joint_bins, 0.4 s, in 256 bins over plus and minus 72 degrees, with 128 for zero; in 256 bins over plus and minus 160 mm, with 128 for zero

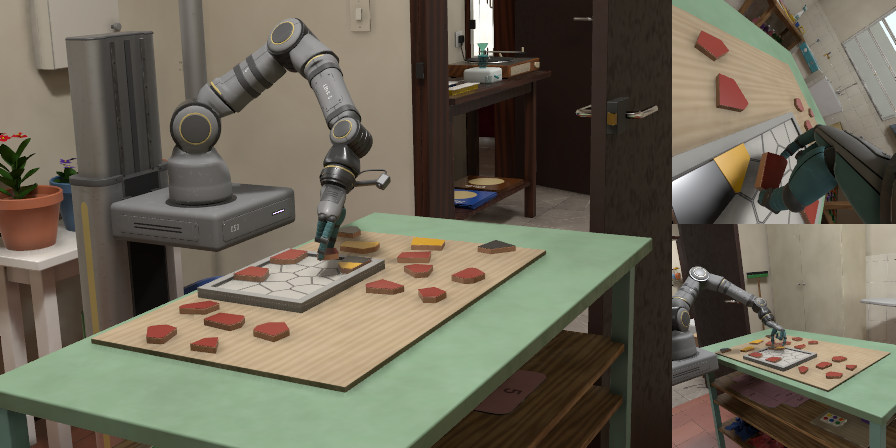R joints -37 49 -56 104 -1 38 66, 470 -164 62, -18 -7 -98, 26 -96 2, 29, tips 13 11 104, 13 67 105, 5 38 53. Torso joints 526. Base. Camera 1457 -1722 552, -51 83 -23, 86 52 -4

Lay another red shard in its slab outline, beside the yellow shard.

127 128 128 128 128 128 128 43 128 128 128 128 128 128 128 128 128 128 128 128 128
